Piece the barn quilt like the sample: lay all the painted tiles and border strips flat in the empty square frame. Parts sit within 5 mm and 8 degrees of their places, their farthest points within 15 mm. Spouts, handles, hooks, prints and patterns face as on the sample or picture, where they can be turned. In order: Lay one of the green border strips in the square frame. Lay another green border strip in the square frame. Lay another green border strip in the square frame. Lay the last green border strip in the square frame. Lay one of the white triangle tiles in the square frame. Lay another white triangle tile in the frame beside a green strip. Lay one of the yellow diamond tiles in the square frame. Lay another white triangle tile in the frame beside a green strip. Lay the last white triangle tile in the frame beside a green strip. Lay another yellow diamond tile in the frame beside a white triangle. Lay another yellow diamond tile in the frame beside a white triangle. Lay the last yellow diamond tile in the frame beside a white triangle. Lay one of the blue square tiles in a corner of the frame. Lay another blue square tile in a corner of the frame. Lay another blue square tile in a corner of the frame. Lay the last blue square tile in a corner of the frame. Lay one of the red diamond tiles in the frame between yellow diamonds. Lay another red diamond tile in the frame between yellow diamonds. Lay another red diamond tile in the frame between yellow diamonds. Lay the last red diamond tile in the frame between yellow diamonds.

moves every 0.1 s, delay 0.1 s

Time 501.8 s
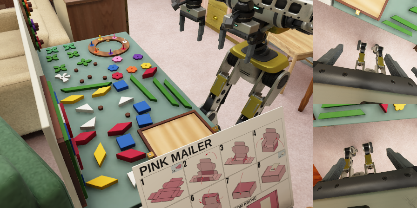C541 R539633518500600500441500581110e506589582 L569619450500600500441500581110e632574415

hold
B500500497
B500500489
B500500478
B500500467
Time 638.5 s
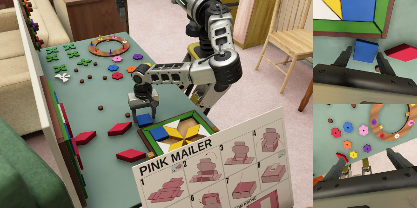C541 R456629558500600500473500596110e465589628 L489684434500600500404500471066e552605408

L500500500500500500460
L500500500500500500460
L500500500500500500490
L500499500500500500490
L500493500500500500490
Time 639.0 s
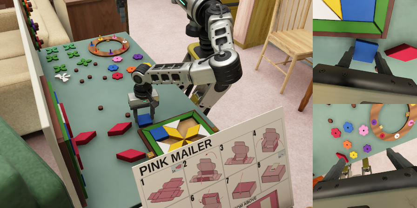C541 R456629558500600500473500596110e465589628 L489684434500600500404500471055e552605408

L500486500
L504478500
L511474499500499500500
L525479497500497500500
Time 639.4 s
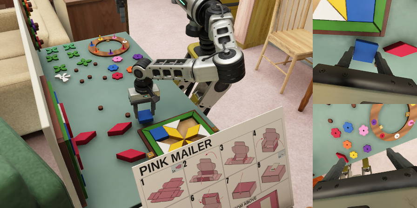C541 R456629558500600500473500596110e465589628 L491677434500600500404500471056e554604408

L538488496500495500500
L547495495500494500500
L550499495500494500500
L551501494500494500500
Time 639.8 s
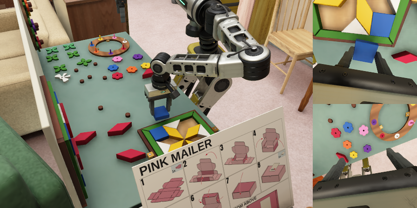C541 R456629558500600500473500596110e465589628 L508672432499600500407499464055e572601409

L551501495500494499500e556495520
L548501495500495499500e552497524
L542503495500496500500
L528507497500497500500
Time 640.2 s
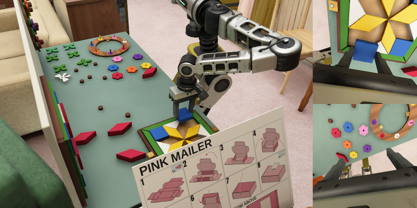C541 R456628558500600500473500596110e465589628 L530673430499600500410499456055e597599419

L514510499
L504507499500499499500
L501502499
hold
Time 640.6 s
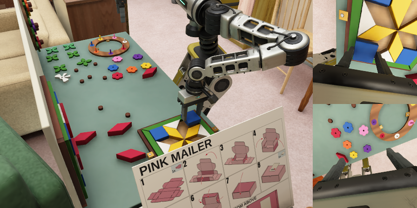C541 R456629558500600500473500596110e465589628 L536676430500600500411500454055e604597423

hold
L499502500
L499505500
L500510500
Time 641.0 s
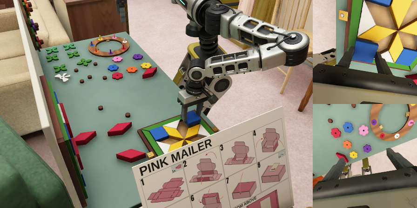C541 R456629558500600500473500596110e465589628 L536677430500600500411500454055e603597423

L500513500
L500512500
L500508500
L501504500
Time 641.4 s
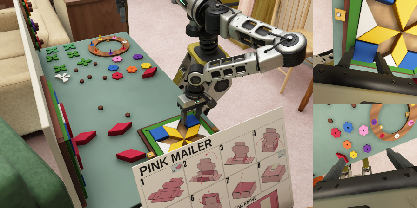C541 R456629558500600500473500596110e465589628 L536682430500600500411500454055e601597422

L500502500500500500510
L500501500500500500505
hold
hold
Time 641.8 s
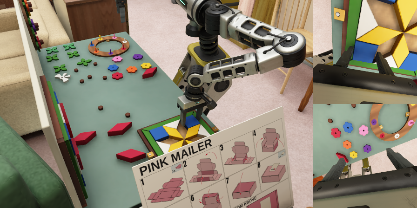C541 R456629558500600500473500596110e465589628 L536682430500600500411500454060e601597421

L500499500
L500493500
L498486502
L490482509
L479482516500501500489
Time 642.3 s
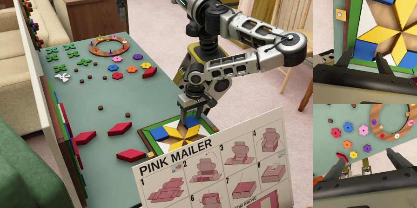C541 R456629558500600500473500596110e465589628 L535679430500600500411500454060e602597422

L467489525
L459496533
L459499537500504500500
L463500540500509500500
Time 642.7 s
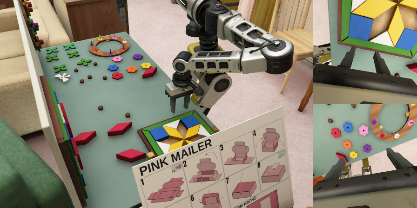C541 R456629558500600500473500596110e465589628 L522674440500600500411500454049e586600413

L469500545501517501500
L474500549501524501500e430504498
L476500551500527500500e425502505
L475499551500528500500e427505512
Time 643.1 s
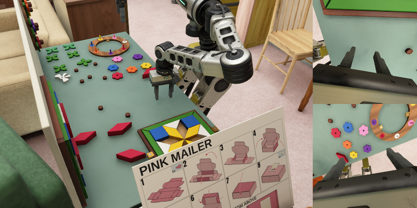C541 R456629558500600500473500596110e465589628 L508674460500600500403500477049e555603408

L476500552501528500500e429508523
L477500552501527500500e433506530
L481500553500523500500e439504533
L485499554500518501500e445505539
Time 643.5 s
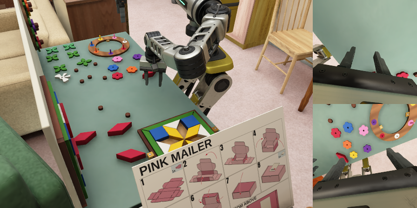C541 R456628558500600500473500596110e465589628 L497674483500600500402500520049e523606417

L492499556501510501500e451506544
L498500557501504500500
L501502552
L501505543
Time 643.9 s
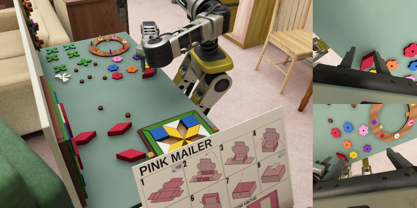C541 R456629558500600500473500596110e465590628 L493674507500600500407500537049e500608436

L501509527
L500511512
L500508504
hold
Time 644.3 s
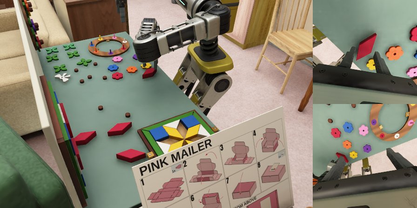C541 R456629558500600500473500596110e465589628 L493677520500600500407500537049e493612449

hold
hold
L500504499
L499509498
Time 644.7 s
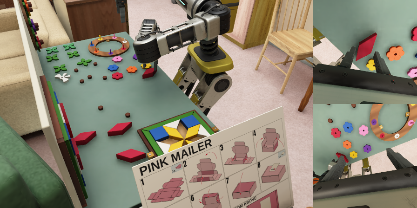C541 R456629558500600500473500596110e465590628 L493678520500600500407500537049e493613449

L499511498
L500510499
L500506500
L500502500500500500460
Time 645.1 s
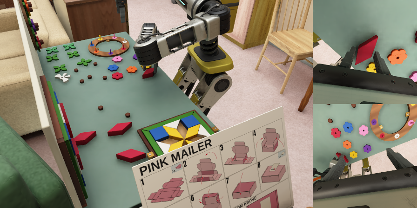C541 R456629558500600500473500596110e465590628 L493683520500600500407500537049e494615448

L500500500500500500460
L500500500500500500461
hold
L500499500
L500492500
L500484499
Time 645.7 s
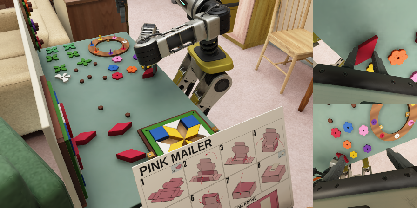C541 R456629558500600500473500596110e465590628 L493683520500600500407500537038e494615448

L500477495
L499474487
L497480470
L496490453
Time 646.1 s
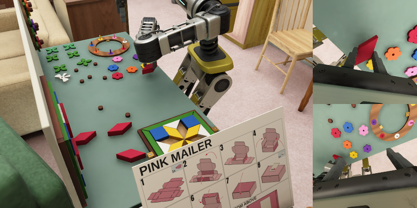C541 R456629558500600500473500596110e465590628 L492674517500600500407499537038e495610445

L496496444
L497499442499498500500
L506500442499493500500
L516500442500487500500e560491461
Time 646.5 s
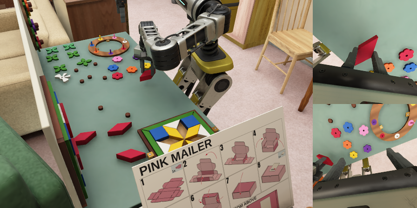C541 R456629558500600500473500596110e465590628 L491671494500600501406499535038e511606425

L524500444500484500500
L527500445499482500500
L528501446499481499500
L528501446500480499500
